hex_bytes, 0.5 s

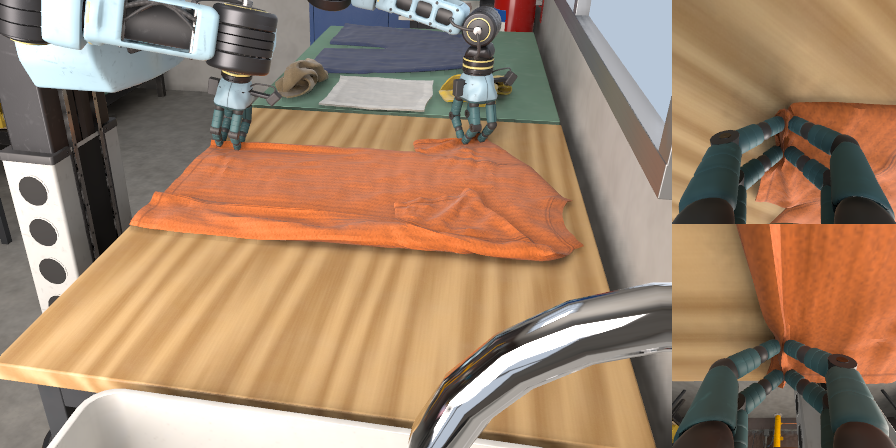R -218 479 1253, -18 98 4, -20 0 -98, 1, tips 19 -10 129, 19 7 128, -19 8 128, -19 -8 129. L 274 482 1280, 0 100 0, 37 0 -93, 0, tips 18 10 128, 19 -6 127, -19 -8 128, -19 8 128. Base. Camera 1335, 0 47 88, 100 1 0

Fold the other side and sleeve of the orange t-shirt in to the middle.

80A840800800800800FFF80087D7A680075876D8007577648008AA769803844800800800800FFF7FD7BF7E08008517B48008547B18007AF7B1800800800
